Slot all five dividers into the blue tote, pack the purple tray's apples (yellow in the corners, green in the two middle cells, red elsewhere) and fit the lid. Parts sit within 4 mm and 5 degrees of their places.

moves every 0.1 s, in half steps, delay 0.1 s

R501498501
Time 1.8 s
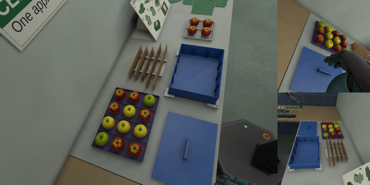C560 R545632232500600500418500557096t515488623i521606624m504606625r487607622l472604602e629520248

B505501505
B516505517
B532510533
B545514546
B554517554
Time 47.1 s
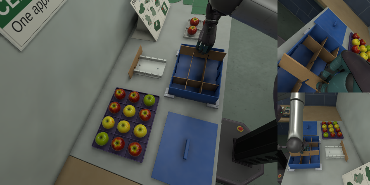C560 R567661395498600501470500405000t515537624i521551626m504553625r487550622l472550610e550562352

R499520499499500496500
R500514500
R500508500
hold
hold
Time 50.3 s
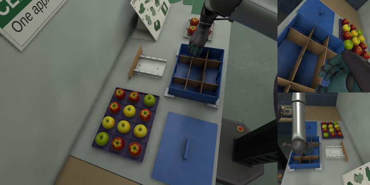C560 R554663396501600500444500417016t515531625i521563625m504562625r488563622l472565610e549562351

R381498513501550501500
R380500511501550501500
R381500513501550501500
R379500513500550503500e481508471
R380500514501550501500
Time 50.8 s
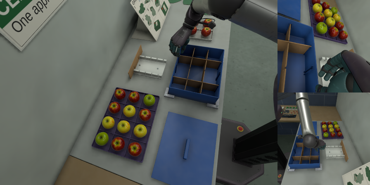C560 R532663399501600500421501439016t515531625i521563625m504562625r488563622l472565610e547561347

R380500514501550501500
R380500514501550501500
R381500513501550501500
R381500513501550501500
R380500511501550501500
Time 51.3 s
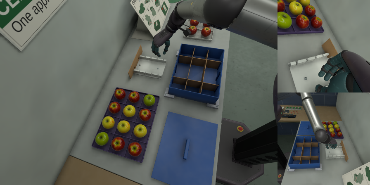C560 R504663402501600499403501474016t515531625i521563625m504562625r488563622l472565610e542564339

R380500514501550501500
R381500513501550501500
R383502514501550501500
R391510511501550501500
R404518513503548500500
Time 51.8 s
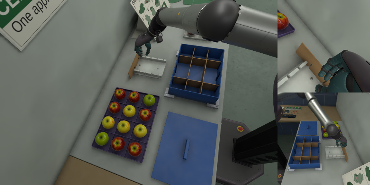C560 R480663405501600499400501510016t515531625i521563625m504562625r488563622l472565610e539572334

R431528508503540500500
R458532503503532500500
R482526502
hold
hold
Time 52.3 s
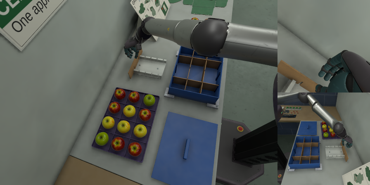C560 R468669406501600500406501533016t515531625i521563625m504562625r488563622l472565610e537580332

hold
hold
R504518499
R506536500499500499500
R506548500
R506548500
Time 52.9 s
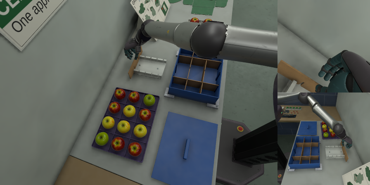C560 R468673406501600500406501534016t515531625i521563625m504562625r488563622l472565610e537583333

R506532500
hold
hold
Rt500506500i500495500m500495500r500495500l500494500
hold
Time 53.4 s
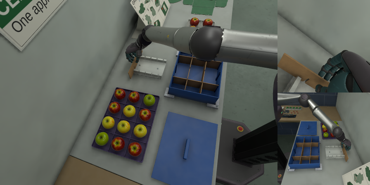C560 R468678406501600499406502534016t515531625i521563625m504562625r488563622l472565610e538586334

Ri500495500m500495500r500495500l500493499
Rt500505500i500494500m500495500r500495500l500493499
Rt500505500i500495500m500495500r500495500l500494500
R501498499t500505500i500494500m500494500r500494500
Rt500503498i500498499m500499499r500494500l500497500
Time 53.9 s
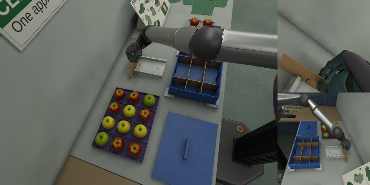C560 R468678406501600499406502534001t515539625i521555626m504555626r487555622l472555609e538586334

Rt501508497i500497498r500497499
Rt501509496
Rt501511497i500497499m501498499r500498499l500497500
Rt501510497r500499499l501499500
hold
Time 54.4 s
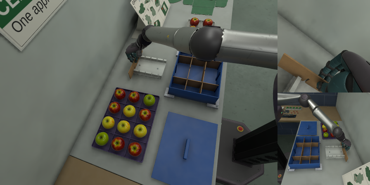C560 R468678406502600499406502533000t515538625i521553625m504553625r487552622l472552610e538586334

Rl501498499
R503488500r501499500l500499499
R500466500
R499436501
R496404501
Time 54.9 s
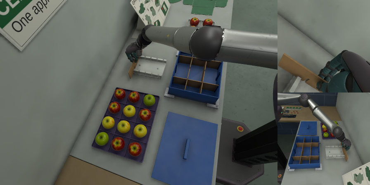C560 R468676406502600499406502533000t515538625i521553625m504553625r488553622l472552609e537583333

R500390500501492501500
R510392496501476501500
R527410493501462501500
R546430487500454503500
R566452481499450501500
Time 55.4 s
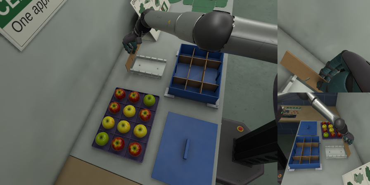C560 R469657405501600500403501524000t515539625i521554626m504553625r488552622l472551609e538572332

R583470475499450501500
R597484469499450501500
R608494466500450503500e514460505
R614500463500450503500
R615504462500450503500
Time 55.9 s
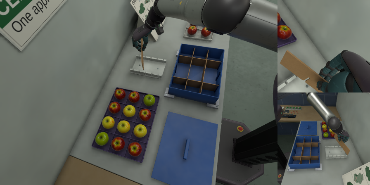C560 R485651401499600500401499489000t515539625i521554626m504553625r488552622l472551609e541560334

R616504465499450501500
R616504465499450501500
R618504465500450500500
R617504463500450500500
R615504462500448500500
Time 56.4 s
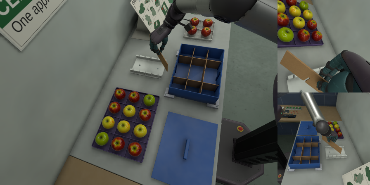C560 R508651393497600500411497455000t515539624i521554626m504553625r488552622l472551609e544554336

R617506463500448500500
R617504463500450500500
R618506465500450500500
R617504463499450501500
R617506463499450501500
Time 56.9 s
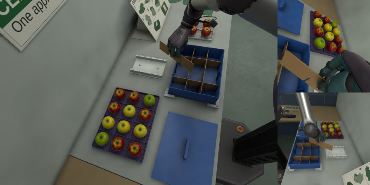C560 R533652385496600500435497424000t515539624i521554626m504553625r488552622l472551609e547550338

R617504463499450499500e500504506
R616506465500450500500e497506503
R600508469500454500500
R577512475500462500500
R551512485499474499500
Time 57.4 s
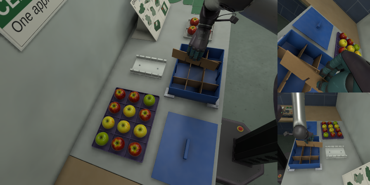C560 R554653379494600498462496408000t515539624i521554626m504553625r488552622l472551609e547550339

hold
R511504497
hold
hold
hold
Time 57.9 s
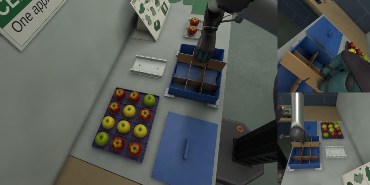C560 R560655377495600497472495404000t515539624i521554626m504553625r488552622l472551609e547552340

R500508500501498499500
R499516501501494499500
R500520500i499495498r500498499
R503518500
R506514500
R507512498
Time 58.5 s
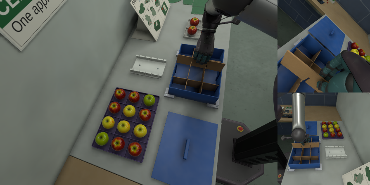C560 R560658377496600497475496403000t515539624i521554626m504553625r488551622l472551609e546554340

R504510499
R501512499
R499516499499500499500
R497520500499500496500
R499522501497500494500
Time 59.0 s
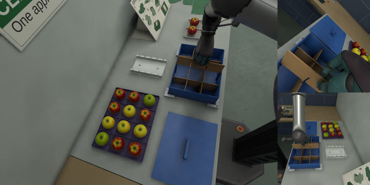C560 R560661377496600497475496403000t515539624i521554626m504553625r488551621l472551609e546556341

R499522501
R500516500
hold
hold
hold
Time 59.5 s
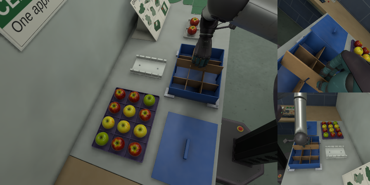C560 R560665377499600496475496403000t515539625i521554626m504553625r488551621l472551609e545559342

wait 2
R503522500
R503544500
R501562499
R501564499
R501554499
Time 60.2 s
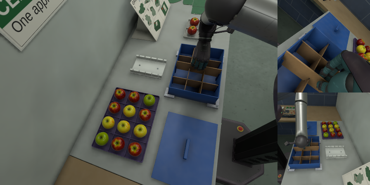C560 R560673377499600496475495403000t515539624i521554626m504553625r487551621l472551609e545565344

R503544500t501506499i500496499r500499500
R503528500t500502500i500499500m500499500r500499500
Rt500499500i500501500m500501500r500501500l500501500
Rt500497500i500503500m500503500r500504500l500504500
R501500499t500495500i500506500m500506500r500507500l499506500
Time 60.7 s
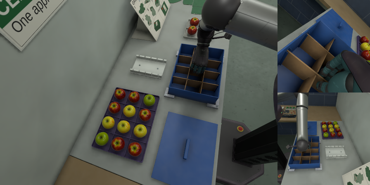C560 R560679377499600496475496403002t515538625i521555626m504554625r487553622l472552609e545569346

Rt500493499i500508499m500508500r500508499l500511500
Ri500505499r500507500
Rt500497500i500503500l500507500
Rt500499500
hold
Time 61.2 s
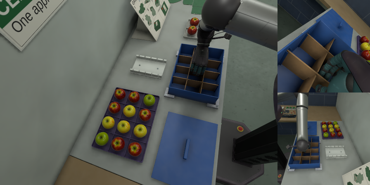C560 R560679377499600496475496403016t515531624i521563625m504562625r487562622l472564609e545569346

Ri500499500
R501490499
R501476499
R503454500
R503432500
R503426500
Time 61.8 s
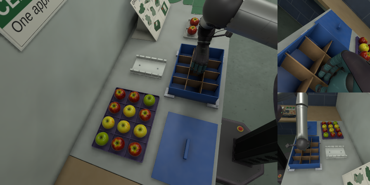C560 R560674377499600496475496403016t515531624i521562625m504562625r487562622l472565609e545567345

R501434499
R501454499
hold
hold
hold
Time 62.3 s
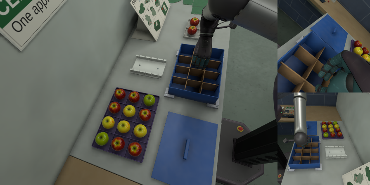C560 R560664377499600496475496403016t515531624i521562625m504562625r487562622l472565609e545558342

hold
R501498499t500499501i500503501m500499500
Rt499490502i499513502m500493496r501496497l501499500
Rt499475502i497528502m501482477r502482484l504488495
Rt500465499i495536498m501483461r503476463l507476479
Rt500467497i495530496m502491458r501484457l506476460
Rt501479496m501500475r500496464l502488460
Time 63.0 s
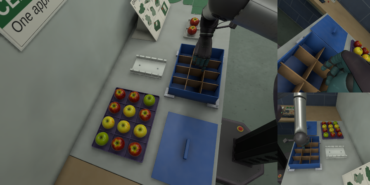C560 R560664377499600496475496403051t515503626i517595627m506543593r490539594l478545595e545558342

Rm500500489r500503484l500499474
Rm500500497r500500495
Rt500499500r501500498
R493500496500502500500t500516502i500485502m500500499r500500497l500500499
R476500488501508499500t500517502i500483502
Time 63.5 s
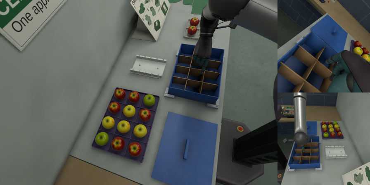C560 R560664377499600496475496403072t515488623i515606624m506544575r490539569l479539561e545558342

R449500472501516499500t500505501i500495501l500500499
R420498459501526499500t500506500i500495500m500500498r500500498l500500498
R399498446500532500500t500499500i500501500m501500500r500500499l501500500e482484444
R387498441500536500500t500506500i500494500m500500499l501500499e481482434
R385498438500536500500t500506500i500494500m500500497r500500497l501500498
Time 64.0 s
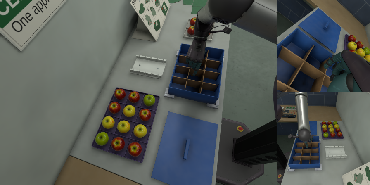C560 R548664372499600496463496407049t515503625i515591626m506543573r490540565l479539559e543556336

R382498438501538501500
R382498438501538501500t500498500i500501500m500500502r500500501l500500501
R382498438501538501500t500498499r500500502
R382498438501538501500
R382496438501536501500r500501501l500500501
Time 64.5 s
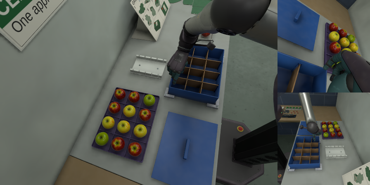C560 R522664358499600497438497422045t515505625i515588626m506543574r490540565l479539559e540551319

R382498438501538501500
R382500438501538501500
R386508442500538500500
R396524446500540500500e489520442
R415540456501538501500
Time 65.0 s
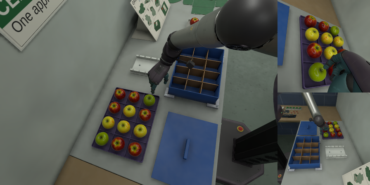C560 R497665345499600498419498441046t515505624i515589626m506543574r490540566l479539560e539551307

R447550471501532501500
R474546486501522501500
R494530497
hold
R501502501
